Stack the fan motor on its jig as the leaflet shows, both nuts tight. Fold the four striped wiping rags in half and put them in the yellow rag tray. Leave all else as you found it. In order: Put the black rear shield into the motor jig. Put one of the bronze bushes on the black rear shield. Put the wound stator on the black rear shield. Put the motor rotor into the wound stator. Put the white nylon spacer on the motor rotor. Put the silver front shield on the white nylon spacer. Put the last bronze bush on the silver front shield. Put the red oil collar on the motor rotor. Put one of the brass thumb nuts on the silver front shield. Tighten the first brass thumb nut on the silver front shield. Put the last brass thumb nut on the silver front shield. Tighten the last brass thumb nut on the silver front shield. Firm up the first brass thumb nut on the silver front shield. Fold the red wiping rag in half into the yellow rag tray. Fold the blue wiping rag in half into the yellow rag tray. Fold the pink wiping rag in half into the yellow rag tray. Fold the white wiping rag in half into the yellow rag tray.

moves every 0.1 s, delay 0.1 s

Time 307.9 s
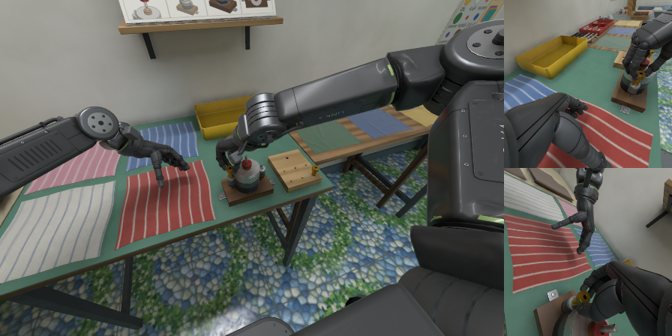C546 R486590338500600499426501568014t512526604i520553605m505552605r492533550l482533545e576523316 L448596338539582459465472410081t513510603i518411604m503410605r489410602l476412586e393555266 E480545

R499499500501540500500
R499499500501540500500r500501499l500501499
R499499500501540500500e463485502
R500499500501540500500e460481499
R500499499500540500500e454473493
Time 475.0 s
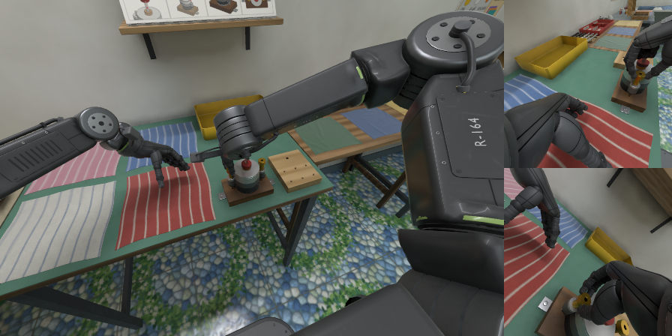C546 R486591339500600500474500597013t508524604i520548605m506551605r492535548l482534543e564522319 L448597338539582459465472410081t513510603i518411604m503410605r489410602l476412586e393555266 E480545

Rt511525491r500501499
hold
Rt506513496i499496498m500493497
Rt499500500i500499500m501500500r500499500
Rt500499500i500501500m500501500
Rt500499500i500502500m500502500
Rt501499500i500502500m499502500
Rt501498500i500503500m500503500
Rt503495500i500508500m500506500r500500503l500499501
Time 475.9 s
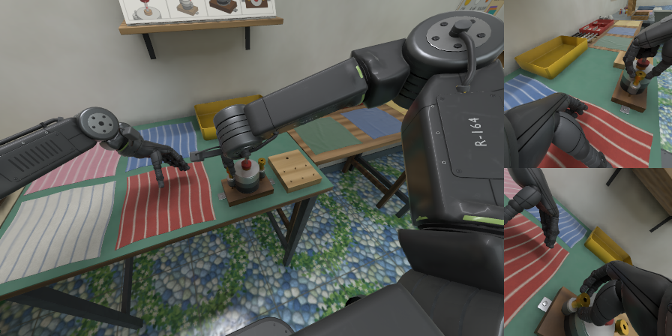C546 R486590339500600500475500597018t507521604i520551605m506553605r491535547l482535542e564522319 L448597338539582459465472410081t513510603i518411604m503410605r489410602l476412586e393555266 E480545

Rt504496500r500499503l500498505
Rt503499500i500506501r500499506l500499503
Rt502501500l501498503
R500498499l501499503
R500494499t501501500r500500502l501499503
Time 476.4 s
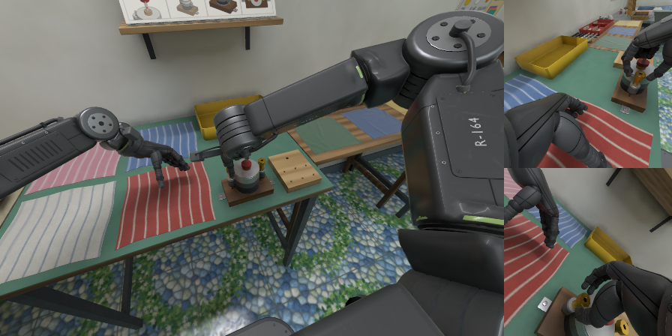C546 R486590339500600500475500597028t511518604i520559606m506559605r492534553l482533546e564522319 L448597338539582459465472410081t513510603i518411604m503410605r489410602l476412586e393555266 E480545

R500488499r500500502
R500482498
R498478498500499500500l500500501
R496476497500497500500r500500501
R493476498500496500500
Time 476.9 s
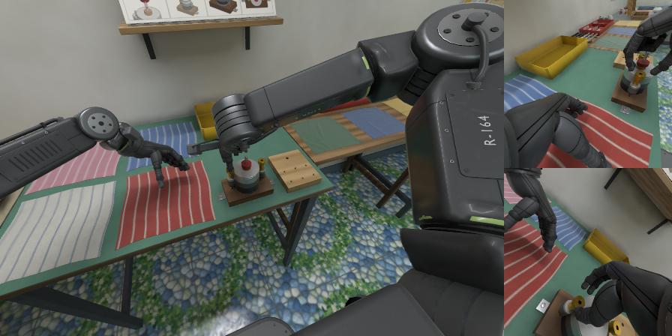C546 R485585338500600500475500597028t512519604i520559606m506559605r492534555l482532549e565520318 L448597338539582459465472410081t513510603i518411604m503410605r489410602l476412586e393555266 E480545

R491477497500495500500
R491479497500496500500e496489495
R493483497500496500500e496488494
R495487497e496489494
hold
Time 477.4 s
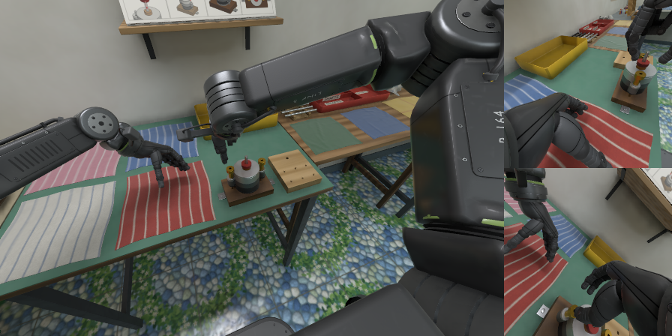C546 R482577338500600499469501595028t512519604i520559606m506559605r492534556l482532550e564516316 L448597338539582459465472410081t513510603i518411604m503410605r489410602l476412586e393555266 E480545

hold
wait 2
Ri499501500
Rt500497501i499505501m500502500r500500501
Rt500488502i499514502m499510501r500498510l501499503
Rt500478500i499522500m499520501r499508532l500501522
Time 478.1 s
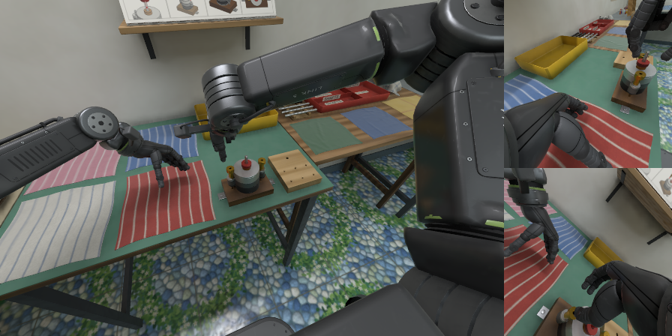C546 R482576338500600499468501595029t512518604i520560606m506560605r492534556l482532550e564514315 L448596338539582459465472410081t513510603i518411604m503410605r489410602l476412586e393555266 E480545

Rt501475498i498522498m498524500r497535545l497521539
Rt501481498i498517497m498521499r498555536l493550535
Rr499549516l494554516
Rt500496499r500525501l496537498
Rr500511498l500513495
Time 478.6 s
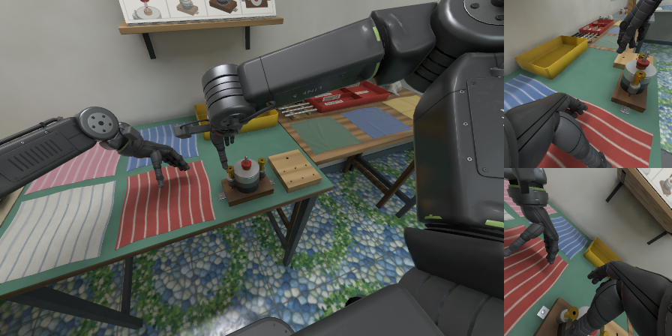C546 R482576337500600499468501595081t513491604i518588604m503588606r489579604l477573592e564514315 L448596338539582459465472410081t513510603i518411604m503410605r489410602l476412586e393555266 E480545

R499500500t500506501i500495501m500498500r500499499l500497501 L500499499t500498501i500502501m500503500r500503500l500502501
R495500501t500512501i500489501m500492500r500493500l501490504 L496499497501498502500t500492501i500508501m500508500r500508500l500506503
R488501502500499500500t500514501i500486501m500489500r500488500l500491504 L490499495503495504500t500489501i500512501m500512500r500512500l500508504
R480502504t500506500i500490500m500489500r500489500 L483498492505491507500t500488500i500512500m500512500r500512500
R473504505500498500500t500505500i500496500m500496500r500496500 L477498490507488509500t500495501i500501500m500501500r500505500l500504502
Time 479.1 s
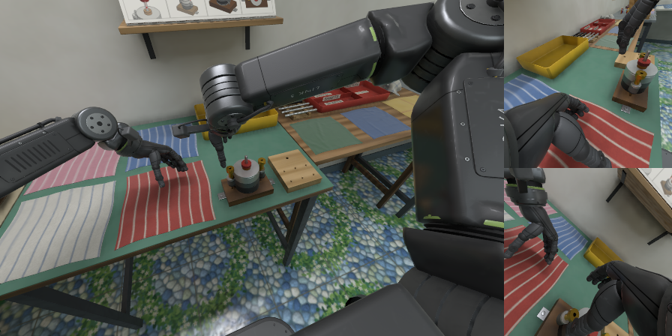C546 R481576338500600499468501595068t513500605i517579605m503582606r489581602l477577591e562514315 L447596337539583461467473410073t513504605i518419606m503418605r490417602l476417588e392554264 E480545

R469506506i500498500m500495500r500497500 L473497489508486511500t501479500i500509501m500505500r500505500l501505502
R468507507501498501500t500505500m500500499 L471497489508486512500t500497500i500503500
R470512508t500511500i500495500m500498500 L471498489508486513500t500484499i500510500m500506500
R473517508t500501500i501500500 L472497489508486513500t499507499i500496499m500501500
R479523507t500498500i500501500m500498500 L472498488508485512500i500498500m500501500
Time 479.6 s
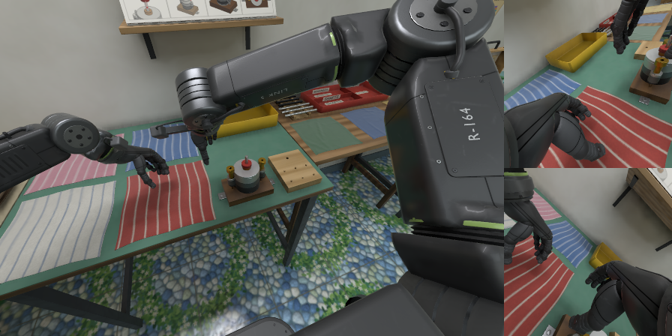C546 R469579341500600499466501594054t513507605i517573605m503576605r489574602l477576592e552516318 L437596334532592476487479403049t513489605i518429606m503426605r490426602l477424591e385550255 E480545

R483527507i500502500m500498500 L472497489508485512500
R488531506 L472498488508485512500e490491478
R491533506 L472498489508486513500
R494534504500499500500t500499500 L472500489508486513500
R496534502 L474503489508486513500m500499500
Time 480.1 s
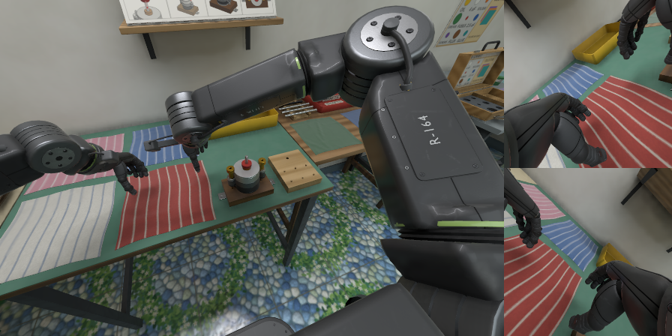C546 R462589344500600500466500594055t513506605i518573605m503574605r489574602l477576592e544522321 L425596331520598491510489401055t512494604i518427606m503427605r490426602l477424591e380547246 E480545

R498534501e489516505 L477512491506485513500
R500534500 L481521492503484512500
R501529499 L487526495501487510500
R501523499 L492525497500490508500
R501514499 L496518498499494505500
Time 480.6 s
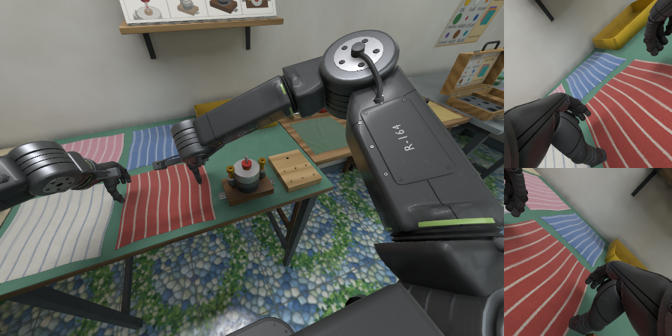C546 R461602345500600499465501594056t513505605i518573605m503574605r489574602l477576592e540528323 L415601328504600500530499405056t512495604i518427606m503426605r490426602l477424591e379548242 E480545

hold
L500503499500498501500
hold
hold
hold
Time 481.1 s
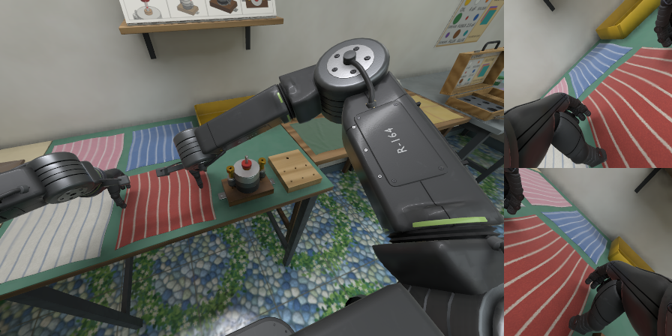C546 R461606345500600500465500594056t513505605i518573605m503574605r489574602l477576592e539530323 L414606328500600500535500406056t512495604i518427606m503426605r490426602l477424591e379550243 E480545

L501499499
hold
hold
R502499500
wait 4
R501503499 L501503499
R501506498 L501506500
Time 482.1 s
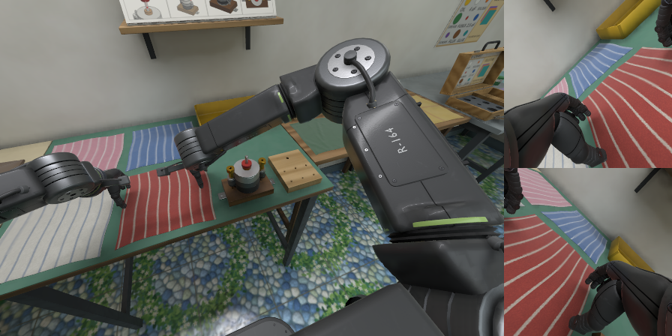C546 R461606345500600499465501594056t513505605i518573605m503574605r489574602l477576592e539530323 L414606328500600500535500406056t512495604i518427606m503426605r490426602l477424591e379550243 E480545

R501512498 L501512500
R501515498 L501515500e502505505
R501517499 L501518499e502506505
R501518499 L501518499e502506505
R501516499 L502515499e501505503
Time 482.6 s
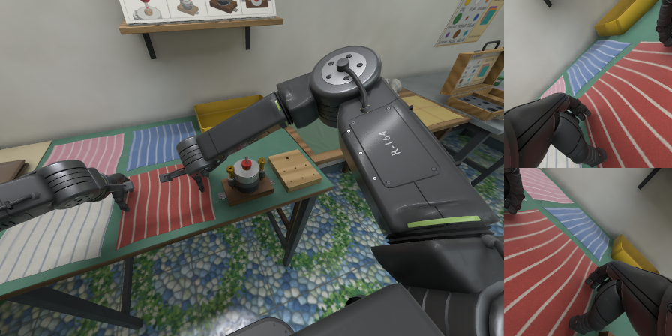C546 R461611344500600499465501594056t513505605i518573605m503574605r489574602l477576592e538532324 L414611328500600500535500406056t512495604i518427606m503426605r490426602l477424591e379551244 E480545

R501512499 L501512500
R501507499
L501503500
R501502499
hold
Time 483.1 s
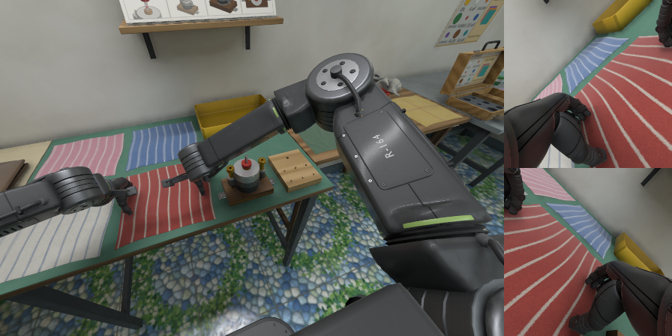C546 R461614344500600500465500594056t513505605i518574605m503574605r489574602l477576592e537535325 L414614328500600500535500406056t512495604i518427606m503426605r490426602l477424591e379552245 E480545

hold
Rt500505500i500496500m500495500r500495500l500495500 Lt500494500i500503499m500505500r500505500l500506500
hold
Ri500496500r500495500 Li500504500r500505500
Rt500504500i500495500m500495500r500495500l500496500 Lt500495500i500506500m500505500r500505500l500505500
Rt500504500r500495500l500495500 Lt501495500r500505500l500506500
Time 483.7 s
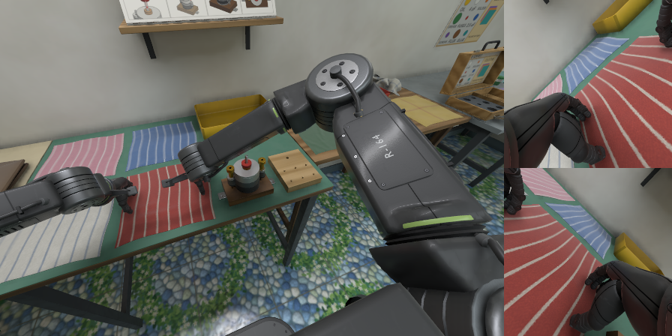C546 R461614345500600500465500594052t513508605i517571605m503573605r489569602l477570592e537535325 L414614328500600501535501406050t512491604i518430605m503427605r490431602l477430591e380552245 E480545

Rt500505500i500495500r500495500l500495500 Li500505500r500505500
Ri500495500m500495500r500495500l500495500 Lt500495500i500505500m500505500r500505500l500505500
Rt500505500i500495500r500495500l500495500 Li500505500r500505500l500505500
Ri500495500m500495500r500495500l500495500 Lt500495500i500505500r500505500l500505500
Rt500505500i500495500m500495500r500495500l500495500 Li500505500m501500500r500505500l500505500
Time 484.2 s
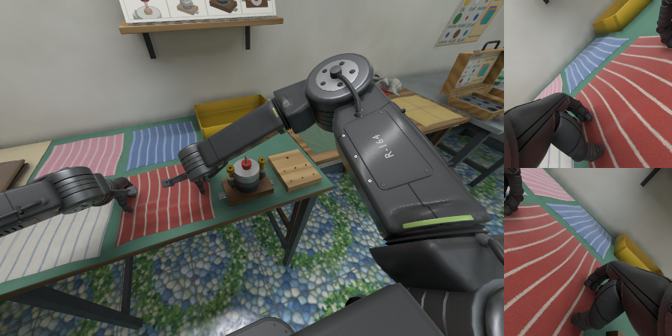C546 R461614345500600500465500594046t513511605i517568606m503571605r490561602l477562592e537535325 L414614328500600501535501406042t512488605i517438605m503429605r490439602l477439592e380552245 E480545

Rt500505500i500495500r500495500l500495500 Lt500495500i500505500r500505500l500505500
Rt500505500i500495500m500495500r500495500l500495500 Li500505500r500505500l500505500
Rt500505500i500495500m500495500r500495500l500495500 Lt500494500i500505500r500505500l500505500
Rt500506500i500495500m500495500r500494500l501495500 Li500505500r500505500l500505500
Ri500494500m500495500r500494500l501495500 Lt500494500i500506500r500505500l500505500
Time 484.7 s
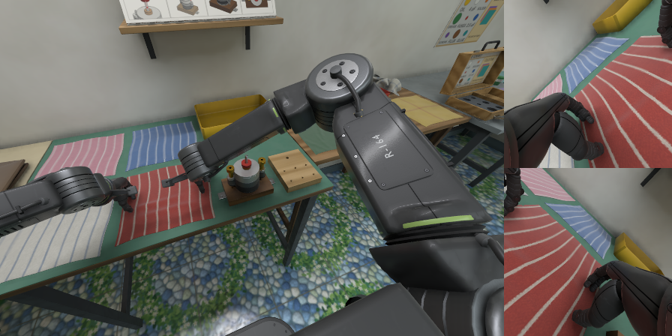C546 R461614345500600500465500594039t513514605i517566606m503566605r490554602l476555592e537535325 L414614328500600500535500406038t512486605i517444606m504428605r490446602l477446592e380552245 E480545

Rt500506500m500495500r500494500l500495500 Lt500493499i500507499r500505500l500505500
Rt500507500i500493500m500495500r500494500l500495500 Lt500493499i500508499m499500500r500505500l500505500
Rt500507499i500492499m500494499r500494500l500495500 Lt500494500i500503499r500505500l500505500
Rt500508499i500491499r500494500l500495500 Lt500496500r500505500l500505500
Rt500508499i500496499m500494500r500494499l500495500 Lt500496500r500505500l500505500
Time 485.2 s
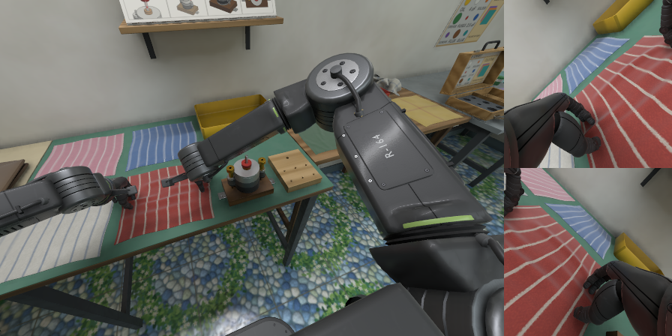C546 R461614345500600500465500594030t512519605i517563606m503560605r489545603l477547592e537535325 L414614328500600501535501406028t512478604i518446606m503429605r490454602l477454592e380552245 E480545

Rm500496500r500494499l500495500 Lt500495500r500506500l500505500
Rt500505500m500496500l500495500 Lr500506499l500504500
Rt500505500i500498500m500495500 Lt500495500i500502500
Rt500506500m500495500 Lt500494500
Rt500507500m500495500 Lt500493500
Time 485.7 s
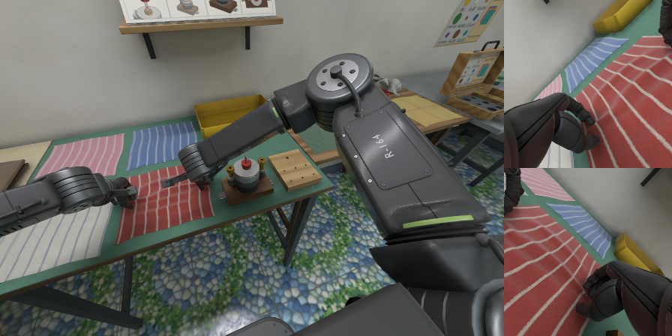C546 R461614344500600500465500594021t512525605i517562606m503555605r489539602l476541592e537535325 L414614328500600500535500406025t512475605i518447606m503428605r489461602l476460592e379552245 E480545

Rt500508500m500495500 Lt500493499r500501500
Rt500505499m500495500 Lt501495498i500503499r499495501l500497500
Rt500503499m500495500 Lt502484495i500509498m500504500r500484500l500485500
Rm500494500 Lt503474489i499514495m500508499l500484500
Rm500494500 Lt504471486i499516494m500509499
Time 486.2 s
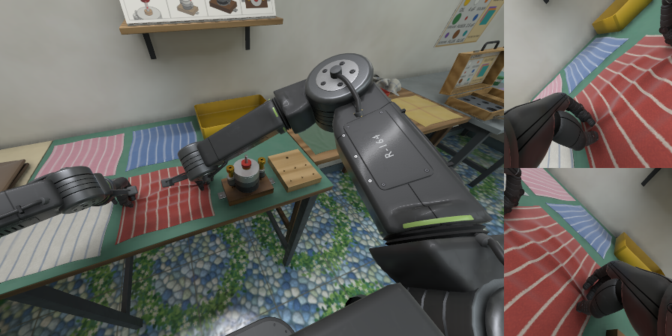C546 R461614344500600499465501594016t512527606i517561606m503548606r489538602l476540592e537535325 L414614328500600500535500406013t513466603i518451605m503430605r489453602l476453592e380552245 E480545

Rm500494500
Rt501512497i500495499m500497498r500509501l500507500 Lm500505499r500499500
Rt502522492i500488497m501495497l500508500 Lt503478488i500516494r500501500l500501500
Rt504529486i500483495m501493495r500507500 Lm500502500
Rt504527486i500486496m501492496
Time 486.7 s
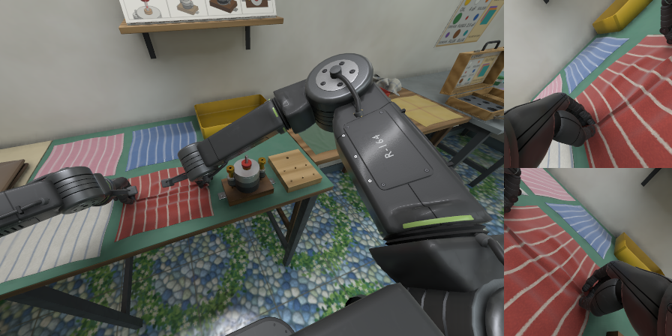C546 R461614344500600500465500594001t513536603i517554604m503546605r489545602l476546592e537535325 L414614328500600500535500406003t513460602i518450605m503439603r489446602l476444592e380552245 E480545

Rt503522488 Lt503479488i498517493m500502500r500502500l501501500
Ll501501500
Rl501499500 Li496517493l500502500
Rt503521488m500491496r500499500 Lm500501500r500501500
hold
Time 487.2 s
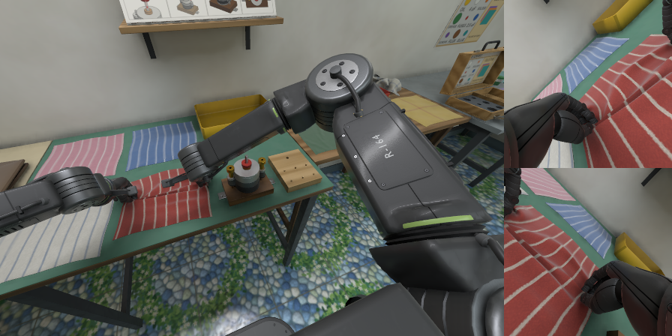C546 R461614344500600500465500594000t513540602i518551604m504546605r489546602l477548592e537535325 L414614328500600501535500406000t512454600i521452605m503440604r489448602l477446592e380552245 E480545

Li496516493
Ri499491497 Lt505484491i497517493
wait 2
Lt507483490m501504499r500501500
Li498518492
Ll500501500
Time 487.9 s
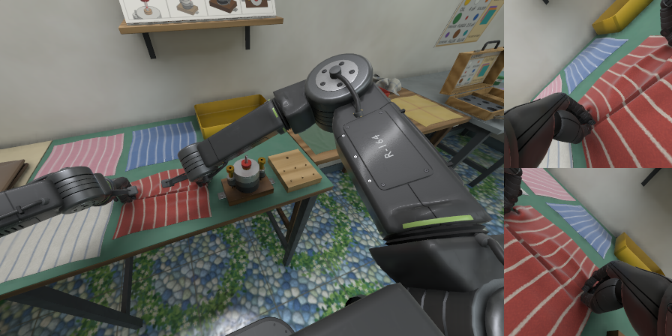C546 R461614344500600500465500594000t513541602i518551604m502546605r489545602l477547592e537535325 L414614328500600501535501406000t509454600i518452606m503439604r489449602l476447592e380552245 E480545

hold
Lt504483490i493515494r500501500
Li492513494
hold
Lt504483490i492514494m500504499l501501500
R502498500 L500499499i494515493
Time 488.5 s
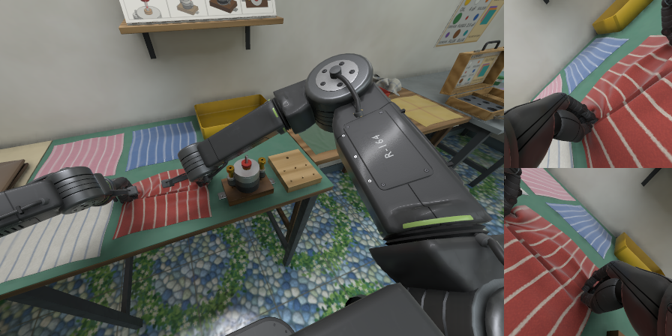C546 R461614344500600500465500594000t513541602i518551604m502546605r489545602l477547592e537535325 L414614328500600501535500406000t511453600i523454606m504439604r489450602l476448592e380552245 E480545

R502495500 L499496498i495516493
R502491500 L498491498i498518492r500501500
R502487500m502491496 L498486499
R502484500 L499483499m500505499
R502483500 L500482499
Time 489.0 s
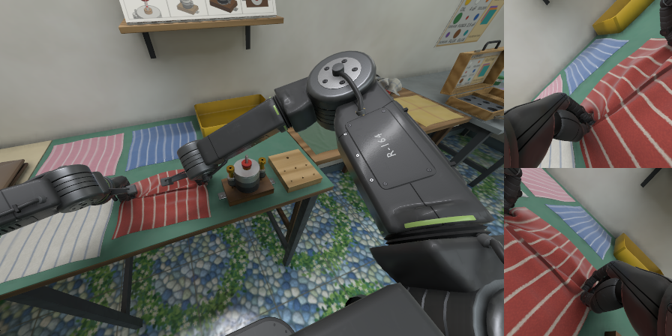C546 R461612344500600499465501594000t514542602i518552604m503545605r489545602l477547592e538534324 L414612328500600500535500406000t509452599i518453606m504439604r489450602l477449592e380552244 E480545

R502482500 L500482499
R502482500 L500483499t507484491
R502484499 L499484499
R502487500 L500487499
Lt507483491r500501500l500501500
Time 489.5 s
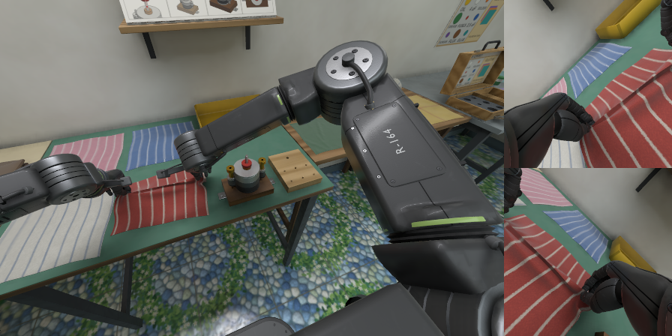C546 R461607344500600499465501594000t515542602i518552604m504545605r489545602l477547592e539530323 L414607328500600500535500406000t508452600i518453606m504439605r489451602l477449592e379549244 E480545

L500495499t507483490
hold
Li498519492m500506498
hold
hold
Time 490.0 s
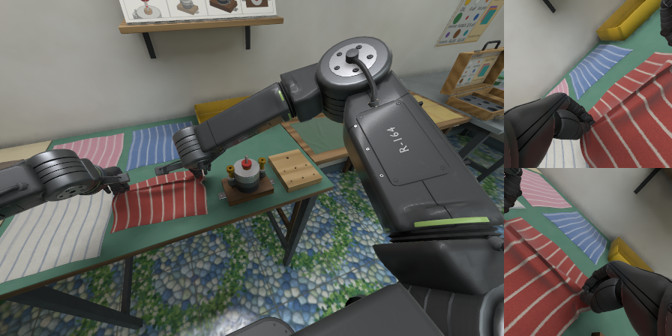C546 R461605344500600499465501594000t515542602i518552604m504545605r489545602l477547592e539529323 L414604328500600500535500406000t509451600i519454606m503439605r489452602l477450592e379549244 E480545

Lt507483490
R502498500
R502493500 L500494499
R502487500 L500487499l500501500
R502478500 L500478499
R502470500 L500470498
R502465500 L500466498e501484498
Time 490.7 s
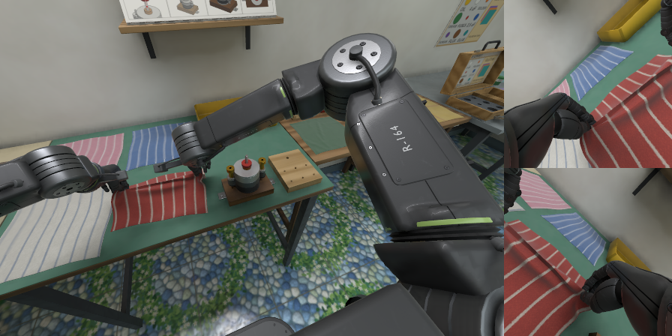C546 R461602344500600499465501594000t515542602i518552604m504545605r489545602l477547592e540528323 L414601328500600500535500406000t510451600i520454606m503439605r489452602l477451592e379548243 E480545

R502463500 L500463499
R501462502 L500463500
R501463504501500500500 L499462502
R501464508 L499463506501500501500
R500465512502501501500e503486493 L498465510502500501500
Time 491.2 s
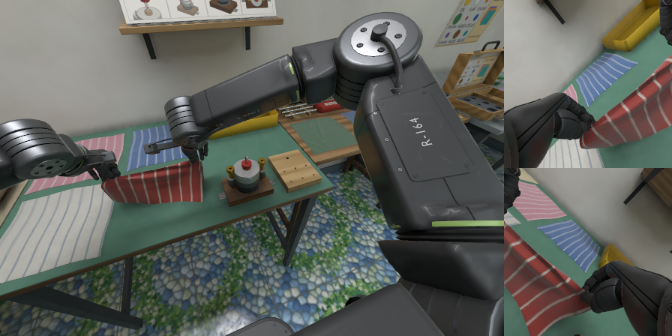C546 R461589345500600500465500594000t515542602i518552604m504545605r489545602l477547592e542522321 L414589328500600500535500406000t510451600i520454606m503439605r489452602l477451592e380542243 E480545

R500467517503501501500 L498467516503500501500
R500470522504500502500 L498470520504500502500
R501473525505500502500 L499473523505500502500
R503476528506500502500 L501475525505500502500
R509479528506500502500 L507479526505500502500e512490519
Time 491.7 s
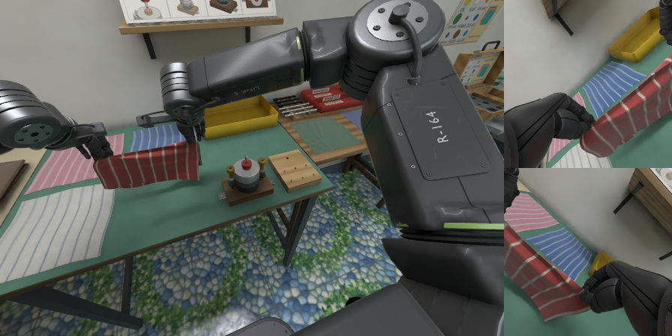C546 R460577351499600503465497594000t515542602i518552604m504545605r489545602l477547592e544518319 L413577335499600504535504406000t510451600i520454606m503439605r489452602l477451592e382538246 E480545

R515483528506500502500 L513483526506500502500e514490521
R522487526506500502500 L520488524506500503500
R528492523506501502500 L526491521506500503500
R531495521505501502500 L529494519505500502500
R532497520505500502500 L530496518505500502500
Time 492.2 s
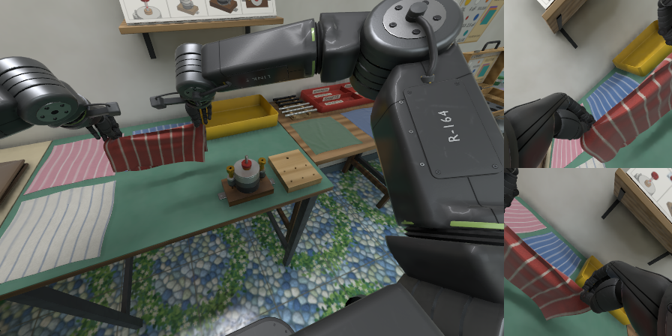C546 R464571361496599510465490593000t515542602i518552604m504545605r489545602l477547592e549518319 L417571344497599510535511407000t510451600i520454606m503439605r489452602l477451592e387535253 E480545

R529498517504500501500 L526497515
R523498513503500501500 L521498512504500501500
R516498508 L514499507
hold
L502499500
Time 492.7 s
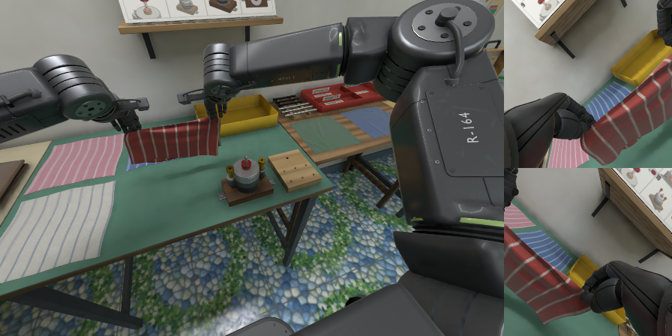C546 R474570368494599515466484593000t515542602i518552604m505545605r489545602l477547592e557519319 L428570351494599516534517408000t510451600i520454606m503439605r489452602l477451592e392534261 E480545

hold
hold
hold
hold
hold
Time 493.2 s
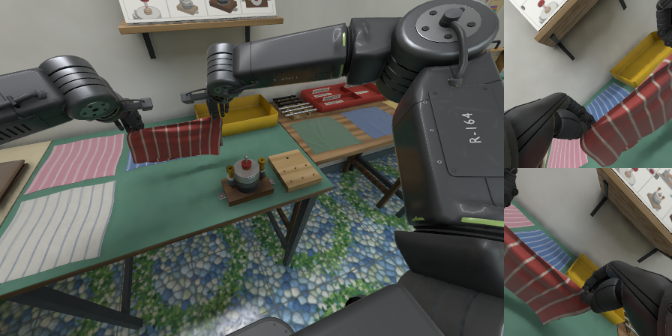C546 R475570369494599515466483593000t515542602i518552604m505545605r489545602l477547592e558519319 L429570351495598516534517408000t510451600i520454606m503439605r489452602l477451592e393534261 E480545

hold
hold
hold
hold
hold
